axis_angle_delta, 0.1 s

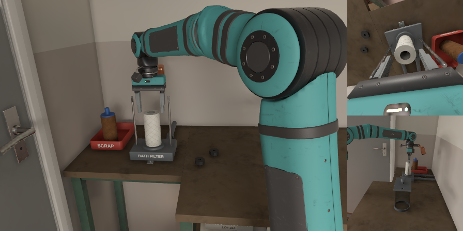R 737 -34 180, 0 0 -100, 62 79 0, 72. Camera -50 324 469, 81 -47 -35, -51 -86 -4

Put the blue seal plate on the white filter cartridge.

position: 0.3 0.2 6.2; rotation: 0.02 0.10 -0.99 0.5; gripper: 3.6
